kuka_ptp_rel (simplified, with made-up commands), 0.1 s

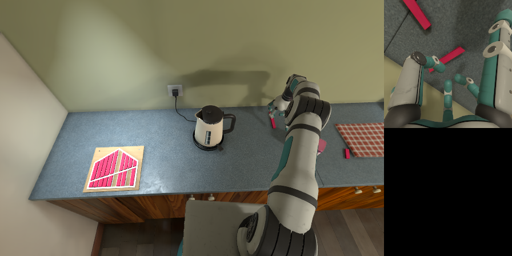R joints 22 75 44 1 59 -113, 741 -270 71, 3 1 -100, 0 100 1, 27, tips 0 -22 133, 110 -35 132, 12 17 133, -13 18 133, -113 -37 129. Torso joints 868. Base. Camera 18 189 905, 58 3 -81, 6 -100 0

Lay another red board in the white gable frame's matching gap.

PTP_REL {A1 0.07, A2 2.06, A3 -2.15, A4 0.00, A5 0.08, A6 -0.07}
